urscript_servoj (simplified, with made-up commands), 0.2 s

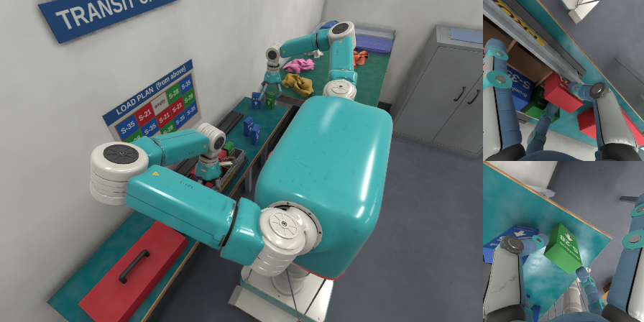R joints 91 100 -108 94 -73 68 21, 392 -572 84, 1 0 -100, -96 27 -1, 55, tips 0 -34 123, 96 0 108, 0 34 123, -92 0 112. L joints 105 37 -95 119 -85 77 -79, 347 94 85, 9 17 -98, -100 0 -9, 19, tips 0 17 123, 87 0 116, 0 -15 123, -87 0 116. Torso joints 429. Base. Camera -2 472 744, 33 -60 -73, -88 -47 -2
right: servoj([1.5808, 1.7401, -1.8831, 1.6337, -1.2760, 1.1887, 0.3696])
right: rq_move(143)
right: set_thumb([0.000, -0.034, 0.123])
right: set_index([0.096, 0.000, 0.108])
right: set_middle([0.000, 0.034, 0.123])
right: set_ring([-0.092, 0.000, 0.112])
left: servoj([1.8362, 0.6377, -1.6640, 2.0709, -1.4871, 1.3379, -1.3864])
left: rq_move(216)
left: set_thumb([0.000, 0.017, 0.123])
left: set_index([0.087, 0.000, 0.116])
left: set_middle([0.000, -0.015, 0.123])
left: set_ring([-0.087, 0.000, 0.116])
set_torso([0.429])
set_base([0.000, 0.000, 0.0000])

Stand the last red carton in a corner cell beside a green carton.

right: servoj([1.5759, 1.7383, -1.8845, 1.6317, -1.2760, 1.1829, 0.3679])
right: set_index([0.097, 0.000, 0.108])
right: set_middle([0.000, 0.035, 0.123])
right: set_ring([-0.096, 0.000, 0.108])
left: servoj([1.8329, 0.6408, -1.6653, 2.0706, -1.4855, 1.3368, -1.3917])
left: rq_move(246)
left: set_thumb([0.000, 0.013, 0.122])
left: set_middle([0.000, -0.010, 0.121])
left: set_ring([-0.087, 0.000, 0.115])
set_base([0.000, 0.000, -0.0004])
